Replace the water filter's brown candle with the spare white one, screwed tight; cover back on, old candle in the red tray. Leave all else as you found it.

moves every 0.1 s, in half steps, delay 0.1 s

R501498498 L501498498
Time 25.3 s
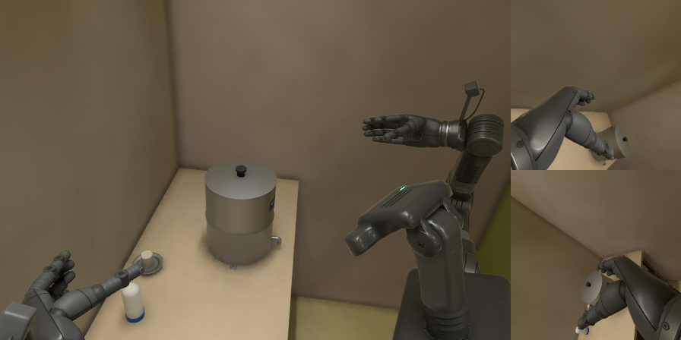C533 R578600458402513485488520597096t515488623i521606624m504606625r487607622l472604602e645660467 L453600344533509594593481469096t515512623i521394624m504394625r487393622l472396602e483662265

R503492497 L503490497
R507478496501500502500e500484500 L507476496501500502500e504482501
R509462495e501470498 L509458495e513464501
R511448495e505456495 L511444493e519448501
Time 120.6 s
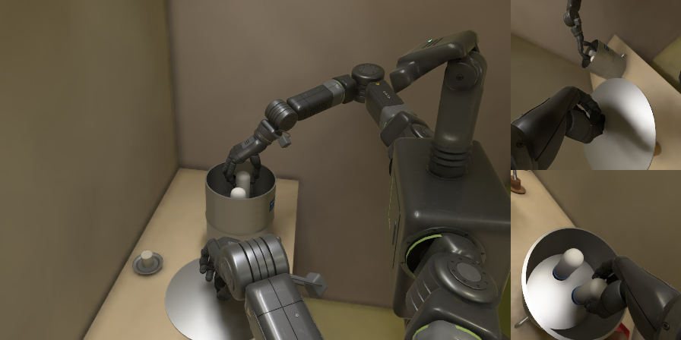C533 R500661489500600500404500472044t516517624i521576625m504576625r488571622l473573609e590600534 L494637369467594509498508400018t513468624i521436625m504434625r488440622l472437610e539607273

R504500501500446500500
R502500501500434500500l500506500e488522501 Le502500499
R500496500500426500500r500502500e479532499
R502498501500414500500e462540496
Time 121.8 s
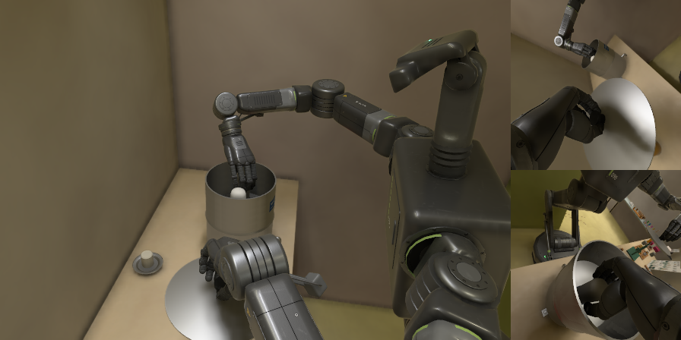C533 R500661490499600499563500422051t515513624i521580625m504580625r488580622l473581609e556608522 L493637369467594509498508400018t513468624i521436625m504434625r488440622l472437610e539607272

R501498502504384499500e433468445
R499498502504384501500e445452449
R499496502502384501500e459446455
R501498502502402499500e475458468
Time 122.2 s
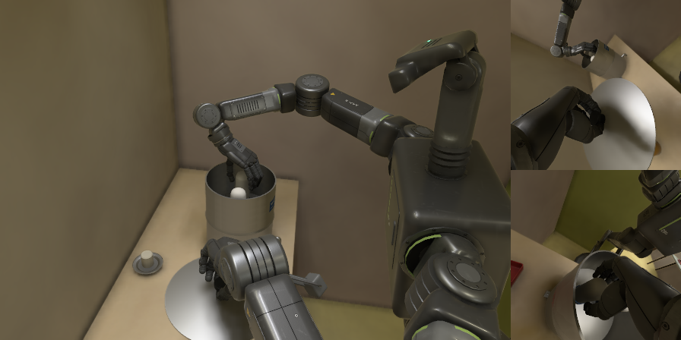C533 R499661490499600499600501493051t515513624i521580625m504580625r488580622l473582609e545600512 L493637369467594509498508400018t513468624i521436625m504434625r488440622l472437610e539607272

R501496502502434499500
R501498504502464499500
hold
R502500501500496500500
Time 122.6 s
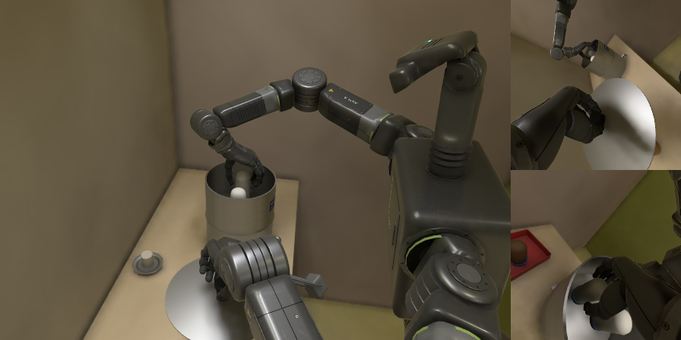C533 R499661490500600500597500524051t515513624i521580625m504580625r488580622l473582609e543597510 L493637369467594509498509400018t513468624i521436625m504434625r488440622l472437610e539607272

R502498499
hold
R502498501501500502500t500504500i500496500m500496500r500496500l500495500
R502498501501494502500t500505500i500495500m500495500r500495500l500494500
R502498501500490500500t500505500i500495500m500495500r500495500l500494500
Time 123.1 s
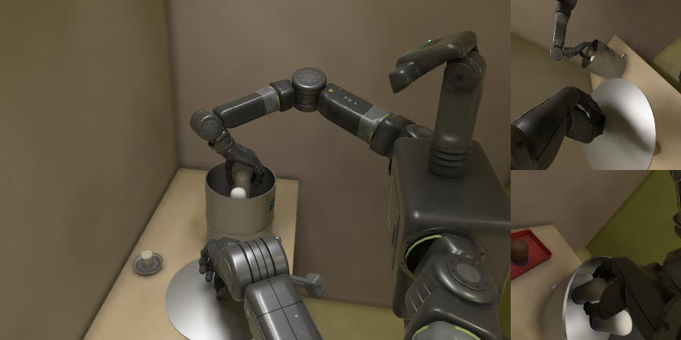C533 R499661490500600500597500525047t515515624i521577625m504577625r488578622l473579609e543597510 L493637369467594509498509400018t513468624i521436625m504434625r488440622l472437610e539607272

R502498499500488500500t500504500i500495500m500495500r500495500l500494500
Rt500504500i500495500m500495500r500495500l500494500
Rt500499500i500495500m500495500r500495500l500495500
R502498501500508500500t501512498i499494499m500497499r500496500
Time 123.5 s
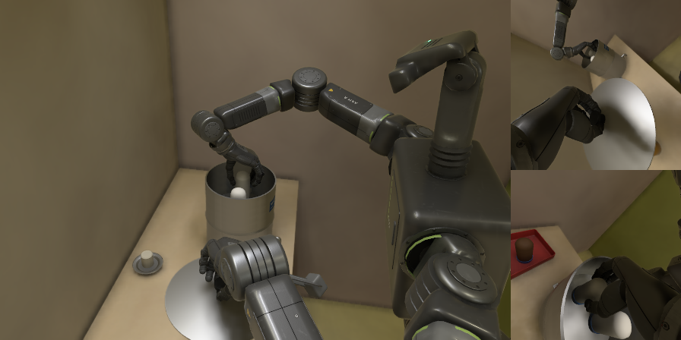C533 R499661490500600500595500531039t515519625i521573626m504572626r488571622l473571609e543597510 L493637369467594509498509400018t513468624i521436625m504434625r488440622l472437610e539607272

R502498501500522500500t503530491i499486496m500493497
R502498499500542500500t505545481i499478492m501488495e501504502
R504498501498570501500i499477492
R506498500499594502500t504542483i499476493m501485496r500497500l500498500e516510521
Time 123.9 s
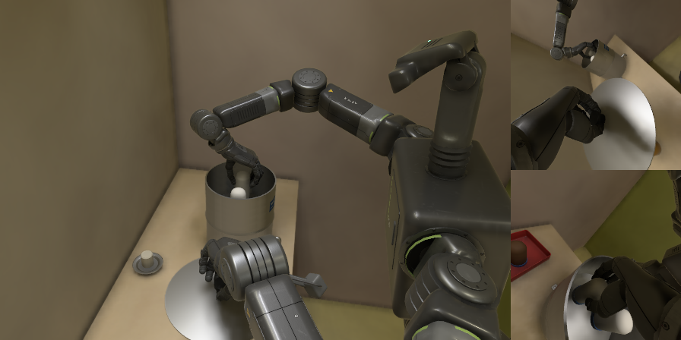C533 R499661490500600501599500512035t515523624i521572625m504573625r488568622l473569609e544598511 L493637369467594509498508400018t513468624i521436625m504434625r488440622l472437610e539607272

R506498500498606501500t505543481i499473492m500484495
R506498498500606500500e539508535
R506498498500606500500i498474491 Lt503489497m500502500
R505498497501608502500e563504549
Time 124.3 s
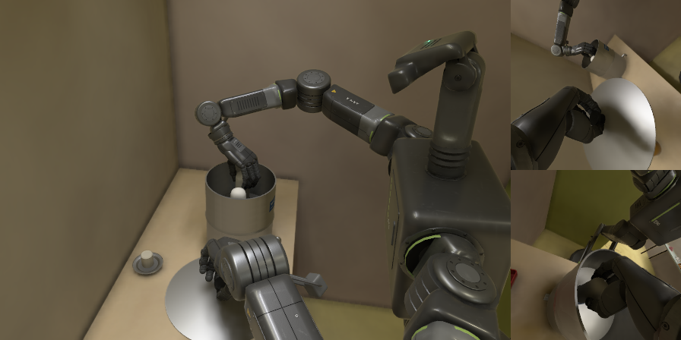C533 R500661490500600501583500444035t515522624i522571625m504572625r488565622l473568609e551600518 L493637369467594509498509400018t513468624i521436625m504434625r488440622l472437610e539607272

R503498497499608502500e576502552
R503498497499608502500
R503498497499608502500e587500547
R501498496498606501500t504536487i499479494m501487496
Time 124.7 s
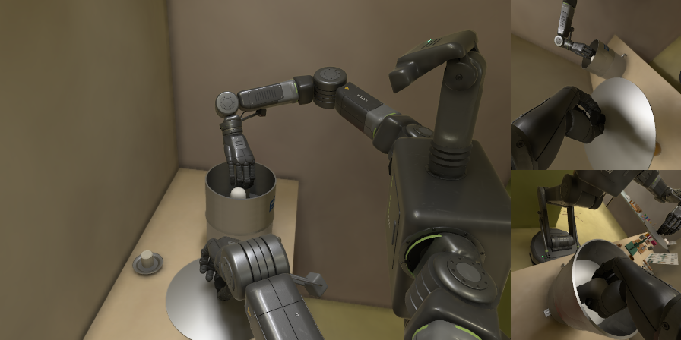C533 R500661490500600501521501402035t515522624i521571625m503572625r488565622l473568609e567600528 L494637369467594509498508400018t514468624i521436625m504434625r488440622l472437610e539607272

R501498496500606500500t503532490i500481495m501488497e590492534
R499498498501606502500t504535487i499479494m501487496
R499498498501598502500t503532489i499481495m501488496
R499498498499590502500t503533488e556488510
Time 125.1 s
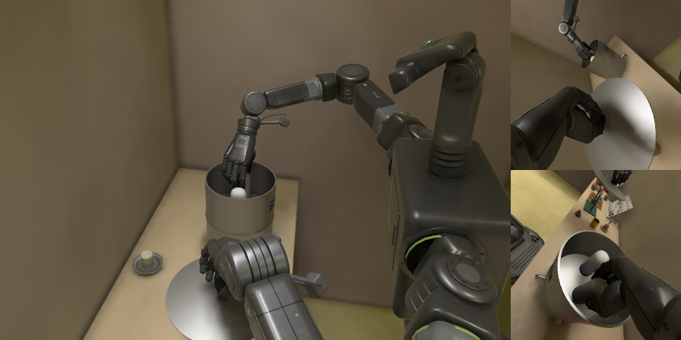C533 R500661489500600501451501413035t515522624i521571625m504572626r488565622l473568609e584599533 L494637369467594509498508400018t514468624i521436625m504434625r488440622l472437610e539607272

R499498498498582501500t503532489
R499498498498576501500t503533489i499480494
R498500499500574500500t504535487i499479493m501486495e513502503
R498498499500564500500t504533489i499480494m501487496
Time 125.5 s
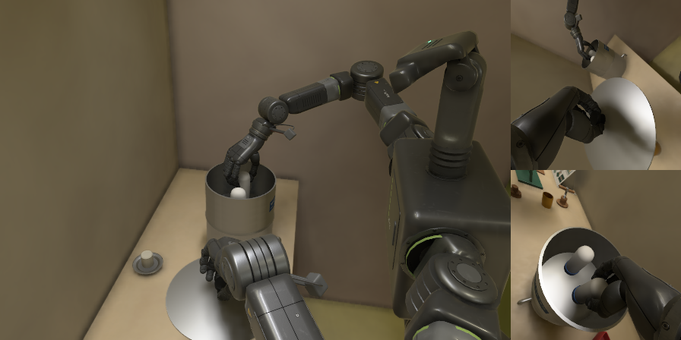C533 R500661489500600500412500452035t514522624i521571625m504573626r488565622l473568609e590597534 L494637369467594509498508400018t514468624i521436625m504434625r488440622l472437610e539607272

R498498501500554500500t505535487i499480494e499510502
R498498501500534500500t505538486i499478494m500486496
Rt504532489i498482495m500488496
R500498500500504500500t504533489i498481495m500487496 Lt501489497i500509498m500503499
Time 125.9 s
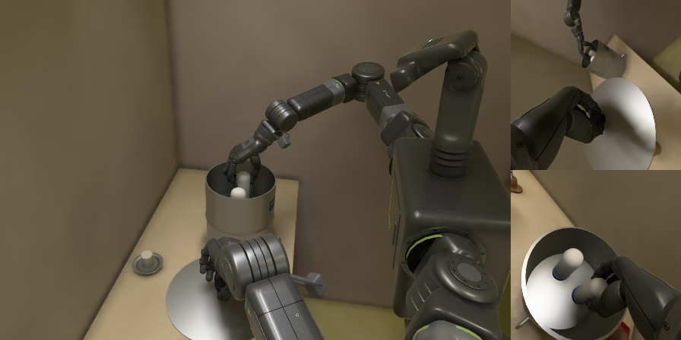C533 R500661489500600500402500482035t514522624i522571625m504573626r488565622l473568609e590598534 L494637369467594509498508400018t514468624i521436625m504434625r488440622l472437610e539607272

Rt505536487i498479494
Rt504533488i499480494
Rt503522495i499488497m501492498
Rt500505499i500497499m500498499
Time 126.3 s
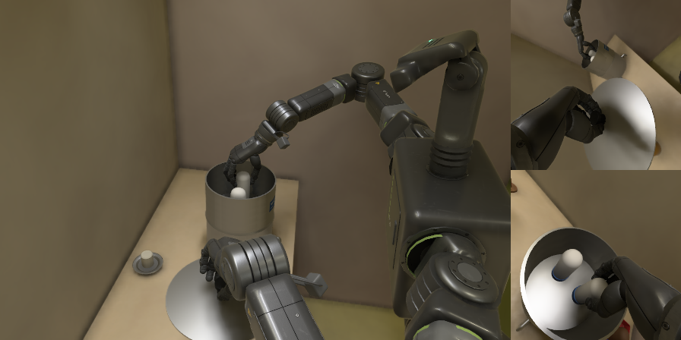C533 R500661489500600500402500483037t515521624i521572625m503573626r488565622l473568609e590598534 L494637369467594509498508400018t514468624i522436626m504434625r488440622l472437610e539607272

R500496500t500499500i500501500m500501500r500501500l500501500
R500498500t500499500i500501500m500502500r500502500l500502500
R502498499500498500500t500499500i500502500m500502500r500503500l500503500
R502500499500494500500t500499500i500502500m500503500r500503500l500503500
R502498501500486500500t500494500i500506500m500506500r500509500l500509500
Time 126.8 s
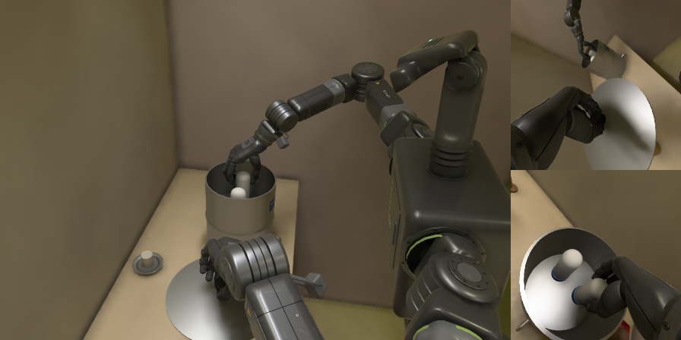C533 R500661489500600500402500481042t515519624i521574625m503575626r488568622l473571609e590599534 L494637369467594509498508400018t514468624i522436626m504434625r488440622l472437610e539607272

R502500501500472500500t500493500i500506500r500512500l500510500
R502498499500458500500t500496500i500504500m501502500l500508500
R502500499500444500500l500504500e497514503
R502498501500432500500e490526501 Le500500500
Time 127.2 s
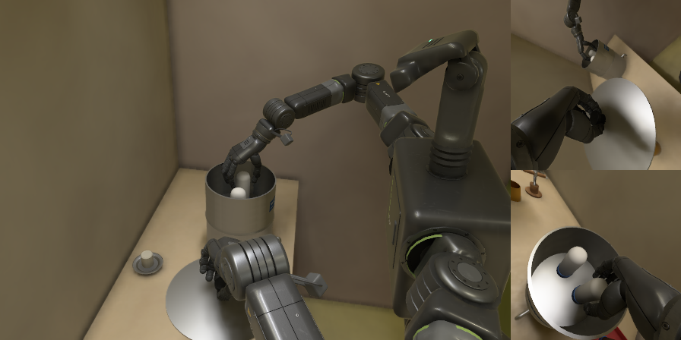C533 R500661489500600500410500456052t514513624i521580626m504580626r488580622l473581609e590600534 L494637369467594509498508400018t514468624i522436626m504434625r488440622l472437610e539607272

R502498501500424500500t501501500e479536499
R502496501500414500500e462538496
R502498501500404500500
R502500501501394502500
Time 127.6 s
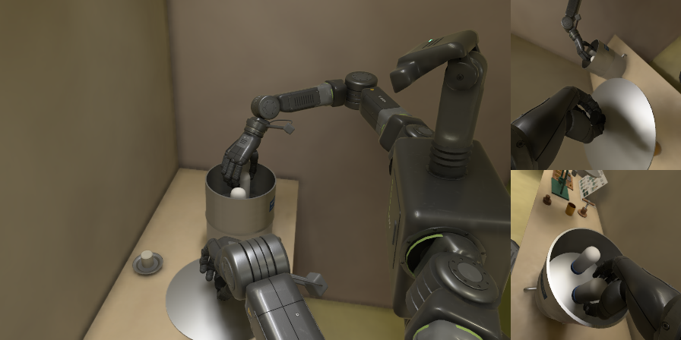C533 R500661490501600501450501414051t515514624i521580626m504580626r488580622l473581609e583607534 L494637369467594509498508400018t514468624i522436626m504434625r488440622l472437610e539607272

R502498499501386502500
R502498499500382500500
R501498502500384500500e399498455
R501498502502382499500e405488449
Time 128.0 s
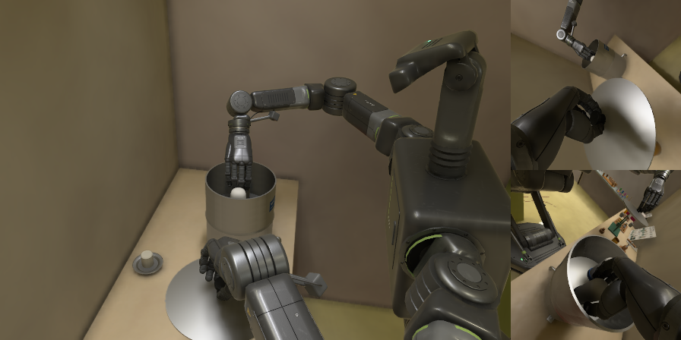C533 R500661490499600499527500404051t515514624i521580626m504580626r488580622l473581609e565609527 L493637369467594509498508400018t514468624i522436626m504434625r488440622l472437610e539607272

R501498504502384499500
R501498502502384499500e421488445
R499498502502382501500e432474446
R499498502504382501500e447450448
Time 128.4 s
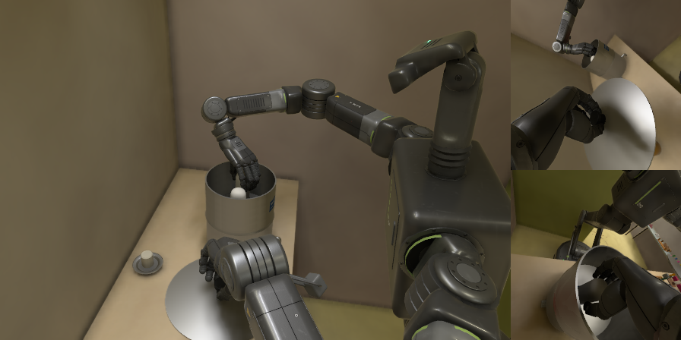C533 R500661490499600499588500453051t515514624i521580626m504580626r488580622l473581609e549606517 L493637369467594509498508400018t514468624i522436626m504434625r488440622l472437610e539607272

R499498502504384501500e460438453
R501496502504406499500
R501496502502434499500e489476482
R501498504500466500500
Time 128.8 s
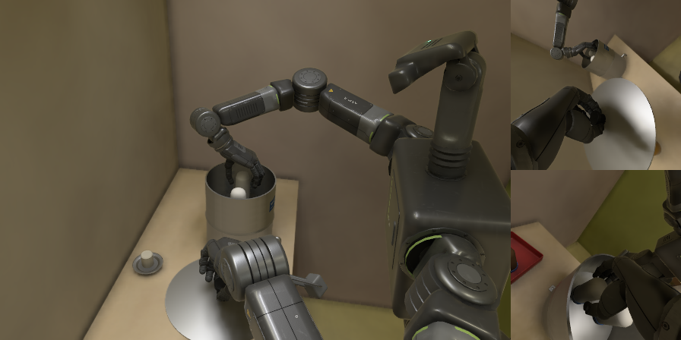C533 R499661490500600500599500517051t515514624i521580626m504580626r488580622l473581609e543597510 L493637369467594509498509400018t514468624i522436626m504434625r488440622l472437610e539607272

hold
R502500501
hold
hold
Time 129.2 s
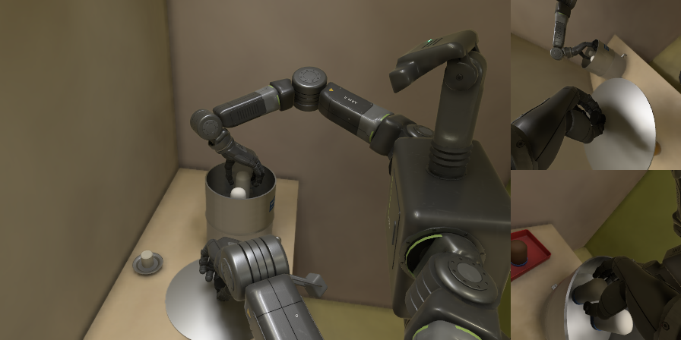C533 R499661490500600500597500522051t515514624i521580626m504580626r488580622l473581609e543597510 L493637369467594509498509400018t514468624i522436626m504434625r488440622l472437610e539607272

R502498501500494500500t500505500i500495500m500495500r500496500l499496500
R502498501500488500500m500494500r500495500l499495500
R502498501500488500500t500505500i500495500m500494500r500495500l500495500
R502498499501492502500t500504500i500494500m500494500r500495500l500495500
